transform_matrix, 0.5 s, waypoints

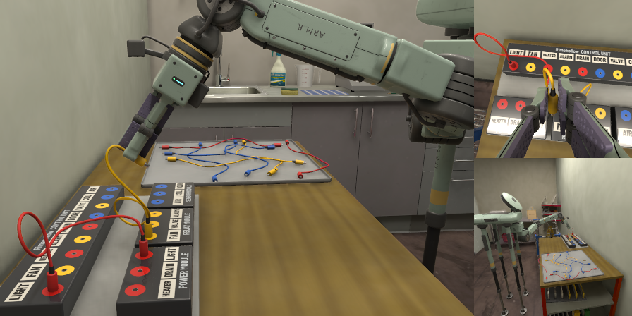R 864 272 206, 55 4 -83, 8 -100 0, 13. Base. Camera 768 894 357, -9 -96 -27, -100 9 0
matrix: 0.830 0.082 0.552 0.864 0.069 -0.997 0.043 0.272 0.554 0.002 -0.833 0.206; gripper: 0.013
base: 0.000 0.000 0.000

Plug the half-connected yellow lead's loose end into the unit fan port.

matrix: 0.711 0.000 0.703 0.928 -0.001 -1.000 0.001 0.340 0.703 -0.001 -0.711 0.158; gripper: 0.011
